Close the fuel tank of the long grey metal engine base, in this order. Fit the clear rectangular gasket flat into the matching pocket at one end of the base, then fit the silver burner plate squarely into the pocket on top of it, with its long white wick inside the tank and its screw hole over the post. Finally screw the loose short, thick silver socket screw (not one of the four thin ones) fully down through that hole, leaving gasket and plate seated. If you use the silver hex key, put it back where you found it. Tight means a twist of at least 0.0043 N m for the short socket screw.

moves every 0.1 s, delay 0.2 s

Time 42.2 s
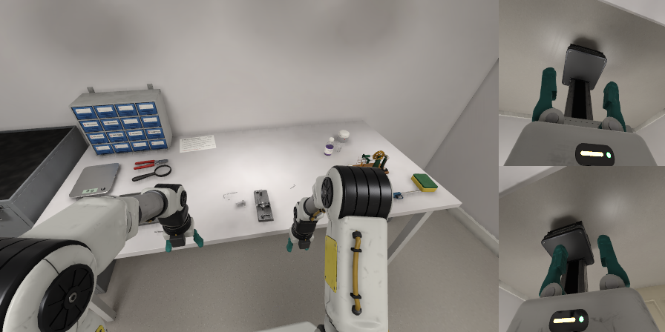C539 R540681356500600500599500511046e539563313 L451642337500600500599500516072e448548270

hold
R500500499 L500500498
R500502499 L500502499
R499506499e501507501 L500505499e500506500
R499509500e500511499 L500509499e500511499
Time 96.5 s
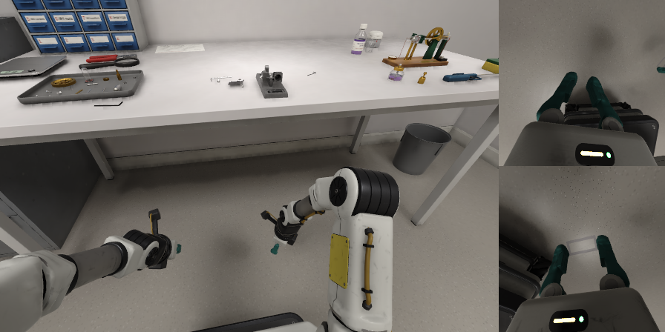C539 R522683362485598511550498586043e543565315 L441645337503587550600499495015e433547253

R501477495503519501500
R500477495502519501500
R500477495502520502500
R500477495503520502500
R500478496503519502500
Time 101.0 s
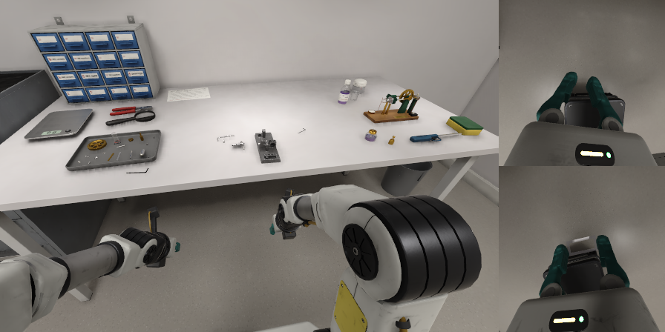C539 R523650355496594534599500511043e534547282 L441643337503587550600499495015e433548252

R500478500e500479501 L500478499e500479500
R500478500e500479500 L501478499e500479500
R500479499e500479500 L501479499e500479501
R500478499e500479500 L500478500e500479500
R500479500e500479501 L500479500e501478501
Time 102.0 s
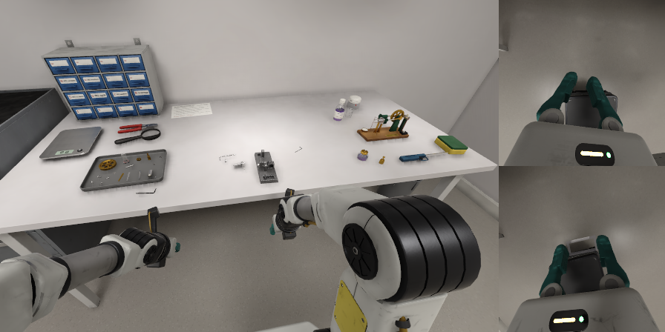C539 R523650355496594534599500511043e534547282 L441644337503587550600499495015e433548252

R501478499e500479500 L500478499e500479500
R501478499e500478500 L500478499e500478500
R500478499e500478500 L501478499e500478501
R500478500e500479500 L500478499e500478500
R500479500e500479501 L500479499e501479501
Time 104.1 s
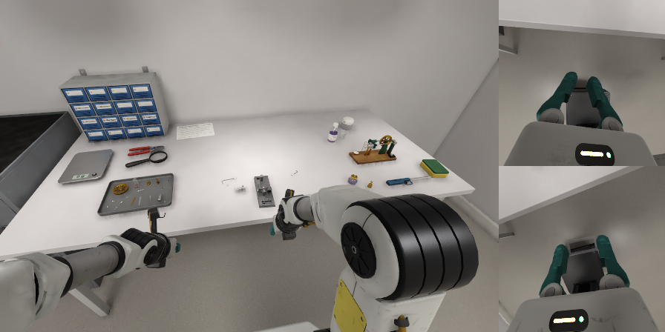C539 R523650355496594534599500511043e534546281 L441643337503586550600499495015e433547251

R500478499e500478500 L500477500e500478500
R500478499e500479501 L500478499e500478500
R500478499e500478500 L500478499e500478500
R501478500e500478500 L500478499e501478500
R501480500e499479502 L500480499e502478502
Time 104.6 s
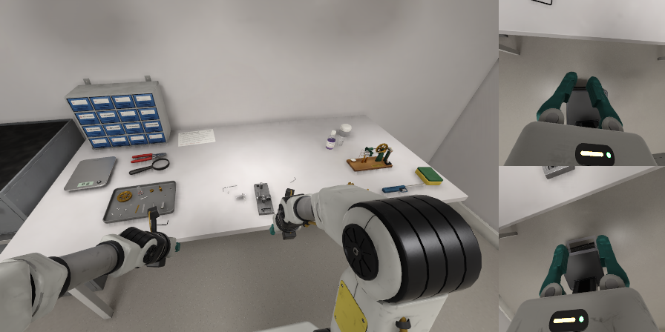C539 R523650355496594534599500511043e534546281 L441643337503587550600499495015e432546252

R500485499e499481505 L500485499e505478506
Re499489504 Le504487505
hold
hold
hold
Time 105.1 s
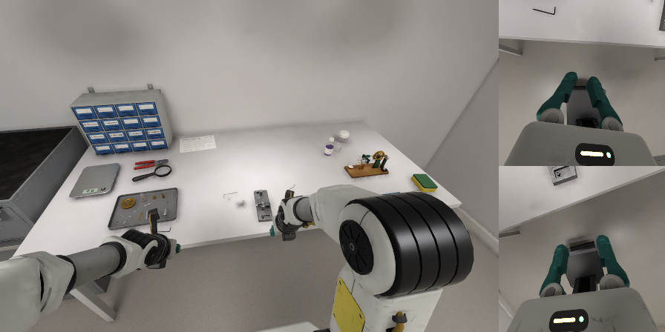C539 R523653355496594534599500511043e533548283 L441645337503587550600499495015e434547253

hold
hold
R495506518499500500500
R490514536497500500500
R488519544497500500500
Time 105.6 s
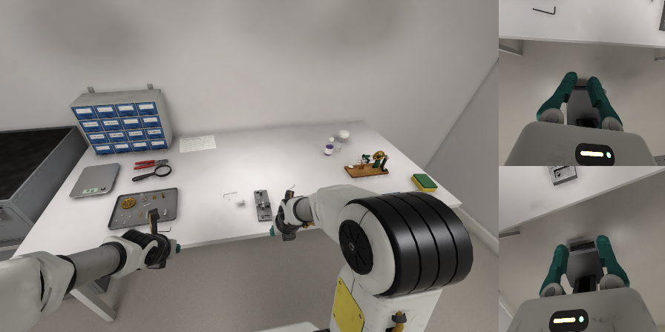C539 R522652356496594534599500511043e533548286 L441645337503587550600499495015e434547253

R488518544497500500500
R488517542497500499500
R489517539498501499500
R491517533499501500500
R494516526 L501499499
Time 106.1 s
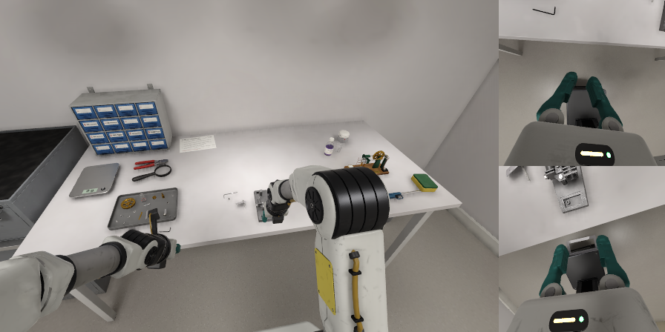C539 R516662378497596527599500511043e528560309 L441645337503587550600499495015e434547253

R497514518
R498514514
R499514512
R499513511
R500507507
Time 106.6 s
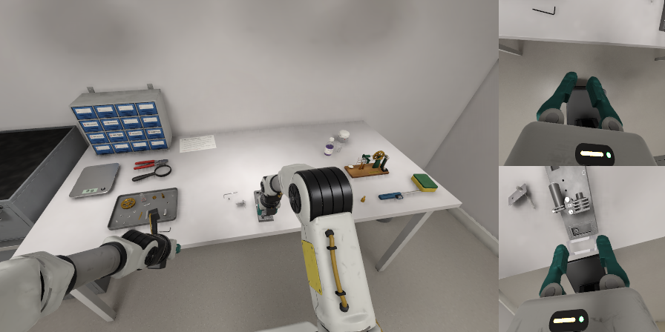C539 R514671390497597526600500510043e526570318 L441645337503587550600499495015e434547253

R500502502
hold
hold
hold
hold
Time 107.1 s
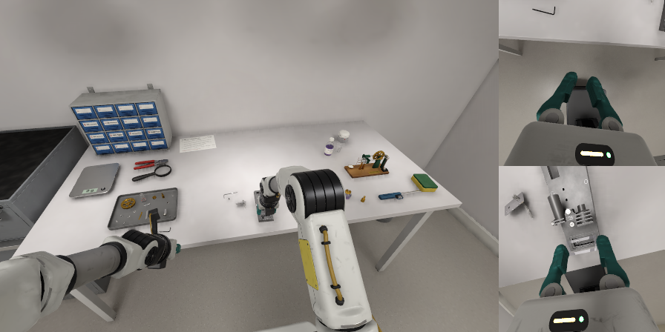C539 R514674392497596526600500510043e526572320 L441645337503587550600499495015e434547253

hold
R500505499
R500511499500499500500
R500511499
R501507499
R500503499500500500500
R500502498
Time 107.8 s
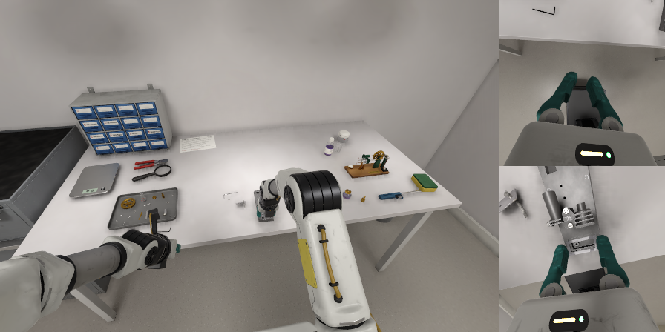C539 R514678392497596526599500511043e526574322 L441645337503587550600499495015e434547253

hold
hold
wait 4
R501501500
hold
hold
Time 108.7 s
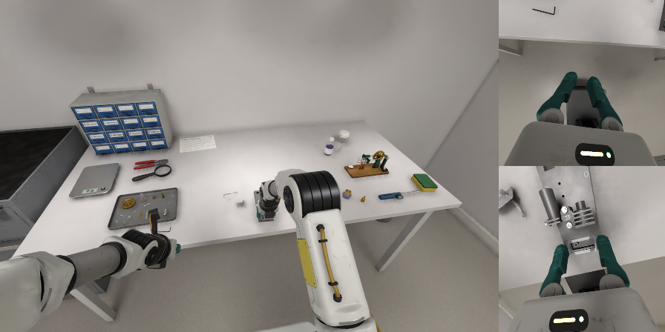C539 R514679392497597526599500511043e526575322 L441645337503587550600499495015e434547253

hold
hold
R500500499
hold
hold
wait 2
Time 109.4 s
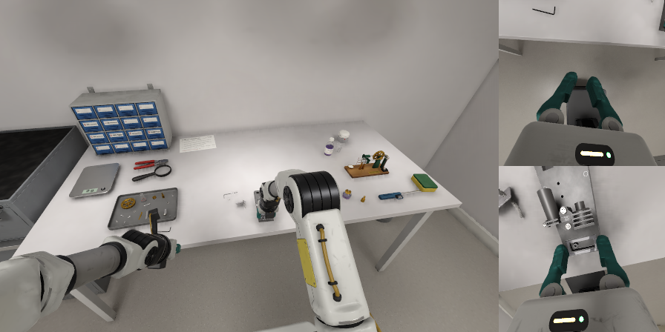C539 R514680392497597526599500511043e526575323 L441645337503587550600499495015e434547253

hold
hold
R500499499
hold
hold
hold
R500500499
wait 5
R500499500500499500500
hold
R500500500
hold
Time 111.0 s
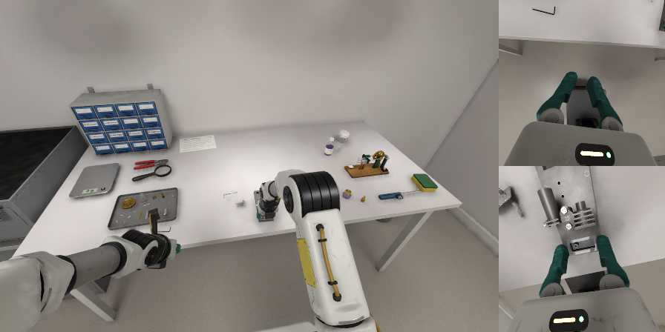C539 R514680392497597526599500512043e526575323 L441645337503587550600499495015e434547253

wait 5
R501499500
hold
hold
hold
hold
R500499500500500500510
R500499500500500500509
hold
hold
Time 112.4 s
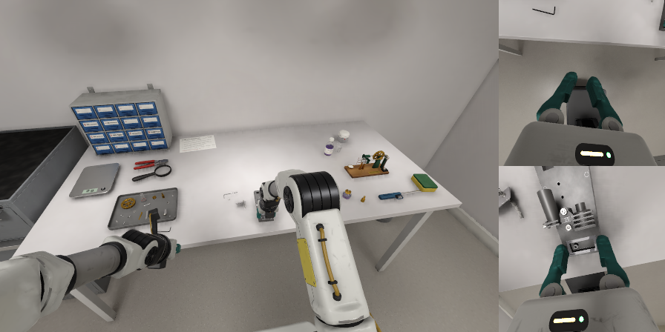C539 R514680393497597525599500512043e526576323 L441645337503587550600499495015e434547253

hold
hold
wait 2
R500497499
R500493501
R500490502
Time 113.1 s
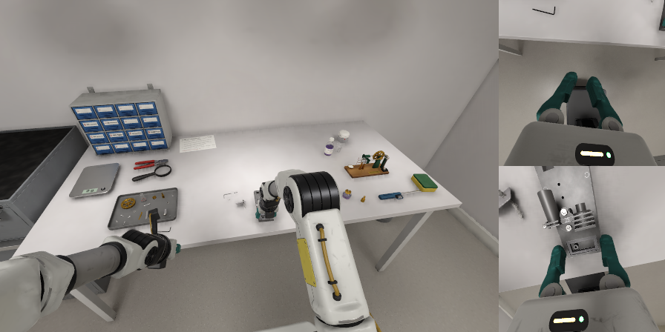C539 R514680393497597526599500512052e526576323 L441645337503587550600499495015e434547253

R500490503
R500492502
hold
hold
hold
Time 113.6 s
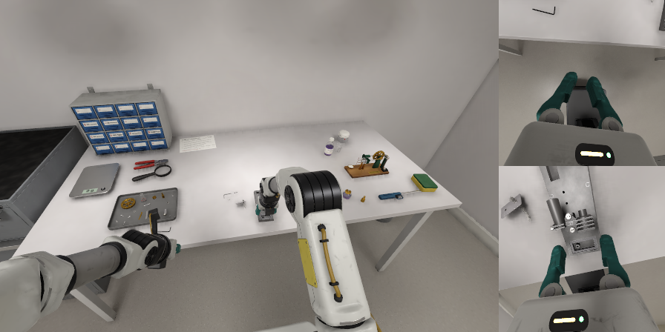C539 R514676394497597526599500512052e526574322 L441645337503587550600499495015e434547253

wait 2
R500501498500500500475
R501503497
R501504497
R501503497500501500500
R500503496
R500503496501501500500
